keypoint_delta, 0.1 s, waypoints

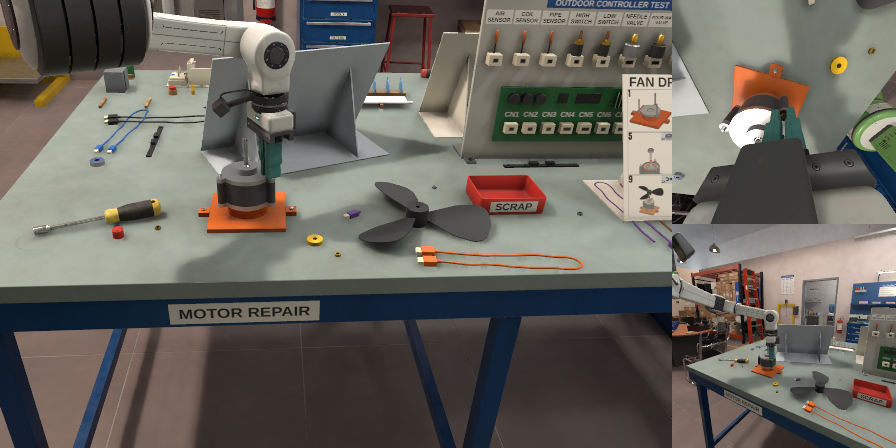R -104 488 1023, 0 100 0, 53 0 -85, 9. Base. Camera 1479, 2 51 86, 100 -4 0

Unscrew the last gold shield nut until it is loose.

R500501500500500490499500512 B500500500
